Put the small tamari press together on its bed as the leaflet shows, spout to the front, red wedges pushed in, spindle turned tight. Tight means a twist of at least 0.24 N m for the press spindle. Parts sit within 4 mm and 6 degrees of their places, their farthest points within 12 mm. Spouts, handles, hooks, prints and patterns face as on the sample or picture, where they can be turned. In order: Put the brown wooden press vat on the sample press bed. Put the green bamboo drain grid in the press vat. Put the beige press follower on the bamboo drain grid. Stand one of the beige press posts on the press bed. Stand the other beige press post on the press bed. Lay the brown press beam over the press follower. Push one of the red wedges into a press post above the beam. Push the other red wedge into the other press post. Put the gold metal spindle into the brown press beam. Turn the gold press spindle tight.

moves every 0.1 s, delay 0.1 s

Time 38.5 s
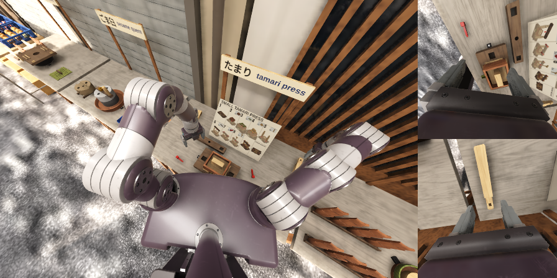C561 R655698324496600494416500554058e615593300 L479672344500600500589500546094e467557306

hold
hold
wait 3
R497499499
hold
hold
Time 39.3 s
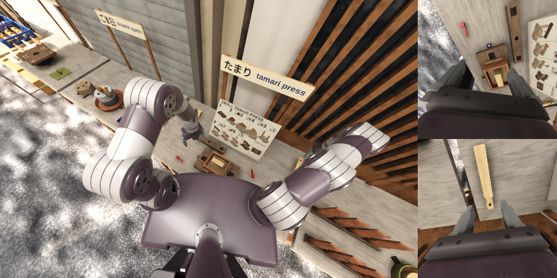C561 R654698324496600494416500554058e614592300 L479672344500600500588500547094e467557307

R499498499
hold
hold
R499503499e500505499 L499503499e500505499
R499510499e499512500 L499511499e500512499
R499517499e500519500 L499518499e500519499
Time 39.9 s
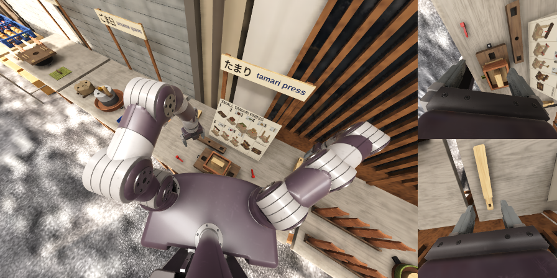C561 R654698323497600494416500554058e614592300 L479672344500600500588500547094e467557307

R499523500e500524500 L499523499e501524501
R499527500e500528500 L499528499e501526502
R499527499e500528500 L499528499e501527503
R498524499e500524500 L499524499e500524501
R499519499e500521500 L499520499e500521499
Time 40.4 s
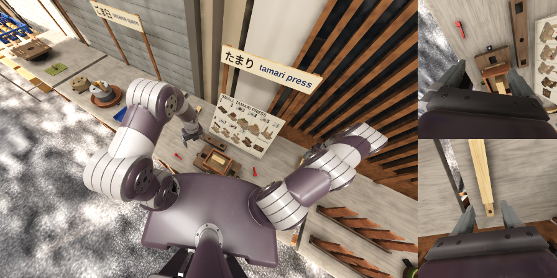C561 R654700323497600494416500554058e614594300 L479674343500600500588500547094e467559307

R499516499e499518499 L498517499e500519498
R499511499e499514499 L498512499e499515497
R499504499
hold
hold
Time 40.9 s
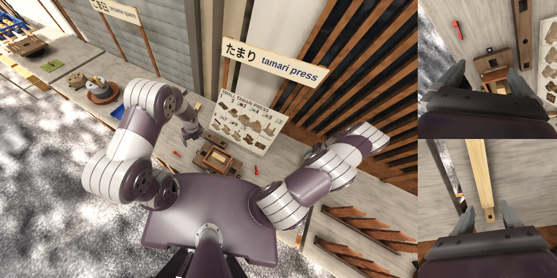C561 R654698323497600494416500554058e614592300 L479672344500600500588499547094e467558306

hold
hold
R499505499
R499512498
R499518498499500501500
R498522498
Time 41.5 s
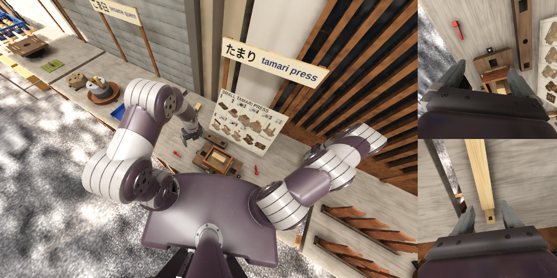C561 R654702323496600494416500554058e615597300 L479673344500600500588499547094e467558306

R498521498
R499518498
R499512498
R499506499
R499502499
